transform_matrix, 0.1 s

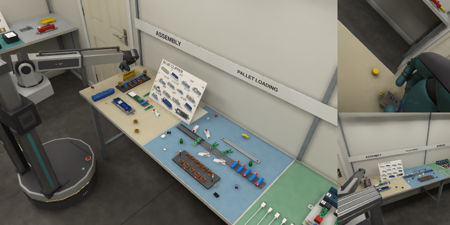R 717 -194 840, 0 0 -100, 6 100 0, 16, tips 17 23 104, 17 72 105, 6 36 87, -8 31 78, -18 32 70. Base. Camera -644 -1646 2065, 61 45 -65, 59 -81 -1
matrix: -0.998 0.057 -0.003 0.717 0.057 0.998 0.001 -0.194 0.003 0.000 -1.000 0.840; gripper: 0.016; thumb: 0.017 0.023 0.104; index: 0.017 0.072 0.105; middle: 0.006 0.036 0.087; ring: -0.008 0.031 0.078; little: -0.018 0.032 0.070
base: 0.000 0.000 0.000

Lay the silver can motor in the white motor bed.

matrix: -0.998 0.060 -0.003 0.714 0.060 0.998 0.000 -0.194 0.003 0.000 -1.000 0.826; gripper: 0.017; index: 0.017 0.073 0.105; ring: -0.009 0.031 0.077; little: -0.018 0.032 0.071
